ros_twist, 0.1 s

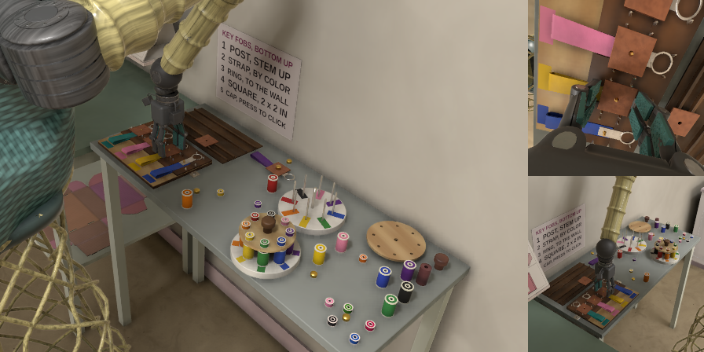R 601 104 37, 0 -1 -100, 99 -16 0, 59. Base. Camera -363 -900 905, 68 46 -57, 60 -79 7

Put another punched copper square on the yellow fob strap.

twist: {linear: {x: 0.038, y: -0.012, z: 0.105}, angular: {x: 0.00, y: 0.00, z: 0.00}}
gripper: {position: 0.063}
cmd_vel: {linear: {x: 0.000, y: 0.000}, angular: {z: 0.00}}
